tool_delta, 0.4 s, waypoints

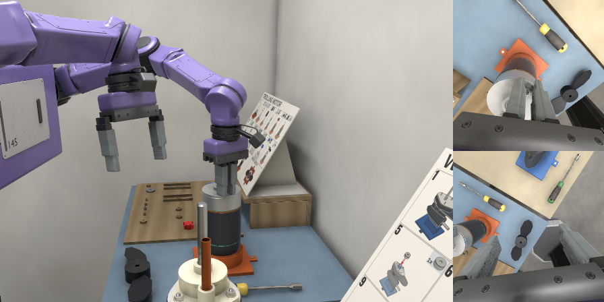R -163 200 686, 13 98 -12, -66 0 -75, 94. L 0 321 847, 0 100 0, -78 0 -63, 15. Base. Camera 535, 0 26 97, 100 0 0

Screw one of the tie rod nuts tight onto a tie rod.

R500500500 L499497500500500471493 B500500500
